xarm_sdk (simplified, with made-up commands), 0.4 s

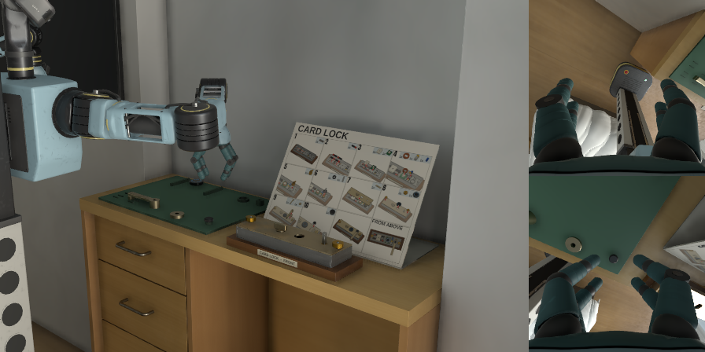R 373 -345 141, -1 0 -100, 39 -92 0, 43, tips 19 -29 131, 19 29 131, -19 29 131, -19 -30 131. L 299 301 256, 0 0 -100, 39 -92 0, 112, tips 19 66 131, 19 -66 131, -19 -66 131, -19 66 131. Base. Camera -931 -1423 613, 79 55 -27, 58 -82 0
right.set_servo_cartesian([372.9, -344.9, 140.6, 180.0, 0.6, 22.9])
right.set_gripper_position(325)
right.move_thumb(19.0, -29.5, 131.2)
right.move_index(18.6, 29.4, 131.1)
right.move_middle(-18.6, 29.1, 130.8)
right.move_ring(-18.6, -29.6, 131.1)
left.set_servo_cartesian([299.3, 300.8, 256.5, -179.9, -0.2, 22.8])
left.set_gripper_position(850)
left.move_thumb(18.6, 66.1, 131.0)
left.move_index(18.6, -66.1, 131.0)
left.move_middle(-18.6, -66.1, 131.0)
left.move_ring(-18.6, 66.1, 131.0)
base.move(0.0, 0.0, 0.0)

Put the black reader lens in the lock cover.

right.set_servo_cartesian([457.5, -248.1, 123.2, 179.7, -0.3, 45.8])
right.set_gripper_position(327)
right.move_thumb(19.0, -29.6, 131.2)
right.move_index(18.6, 30.0, 131.0)
right.move_middle(-18.6, 29.3, 130.8)
right.move_ring(-18.6, -29.9, 131.1)
left.set_servo_cartesian([298.9, 301.1, 256.5, -180.0, -0.1, 22.8])
base.move(-0.1, -0.2, 0.0)
